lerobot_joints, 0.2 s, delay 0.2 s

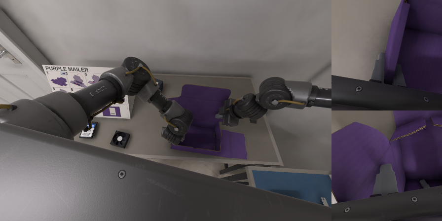R joints 82 35 -111 113 -48 -26 64, 487 -162 946, 25 26 -93, -96 -4 -27, 0. L joints 69 -5 -125 98 -70 -46 23, 393 41 824, 37 4 -93, 8 -100 -1, 9. Torso joints 871. Base. Camera 113 16 1551, 49 12 -86, 24 -97 0
{"right_j1.pos": 82.0, "right_j2.pos": 35.2, "right_j3.pos": -111.4, "right_j4.pos": 113.2, "right_j5.pos": -48.0, "right_j6.pos": -25.7, "right_j7.pos": 64.2, "right_grip.pos": 0, "left_j1.pos": 68.7, "left_j2.pos": -4.6, "left_j3.pos": -124.8, "left_j4.pos": 98.4, "left_j5.pos": -69.8, "left_j6.pos": -45.7, "left_j7.pos": 23.1, "left_grip.pos": 8, "t1.pos": 871.1, "forward.pos": 0.0, "left.pos": 0.0, "turn_left.pos": 0.0}

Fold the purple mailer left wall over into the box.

{"right_j1.pos": 81.9, "right_j2.pos": 38.4, "right_j3.pos": -113.0, "right_j4.pos": 116.1, "right_j5.pos": -52.1, "right_j6.pos": -23.3, "right_j7.pos": 65.4, "right_grip.pos": 15, "left_j1.pos": 67.6, "left_j2.pos": -5.6, "left_j3.pos": -126.2, "left_j4.pos": 96.7, "left_j5.pos": -69.8, "left_j6.pos": -48.0, "left_j7.pos": 23.6, "left_grip.pos": 0, "t1.pos": 870.6, "forward.pos": 0.1, "left.pos": 0.0, "turn_left.pos": 0.0}
